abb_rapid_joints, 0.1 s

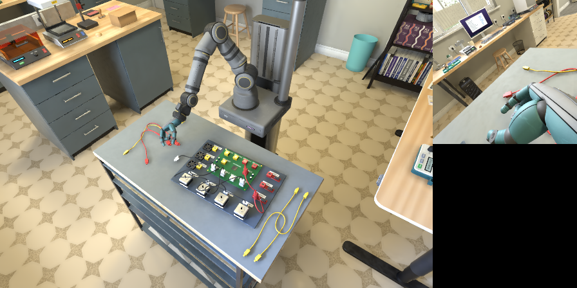R joints -113 -28 -126 124 -8 -16 70, 563 -64 943, 67 62 -41, 53 -79 -32, 20, tips 13 17 104, 13 62 105, 5 36 63. Torso joints 506. Base. Camera 1014 614 1758, -51 -45 -73, -62 78 -5
MoveAbsJ [-113.3,-27.6,-125.8,124.4,-7.6,-16.0,70.2], vmax, fine, tool0;
g_MoveTo 19.6;
Set_thumb [12.7,16.9,104.4];
Set_index [12.7,61.7,105.3];
Set_middle [5.0,36.4,62.7];
Set_torso [505.9];
Set_base [0.0,0.0,0.0];

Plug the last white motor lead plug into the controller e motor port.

MoveAbsJ [-123.4,-23.2,-131.5,130.0,12.7,-29.1,65.4], vmax, fine, tool0;
g_MoveTo 19.5;
Set_thumb [12.8,16.5,104.0];
Set_index [12.6,62.0,105.3];
Set_middle [4.9,36.9,63.2];
Set_torso [507.3];
Set_base [0.1,0.0,0.0];
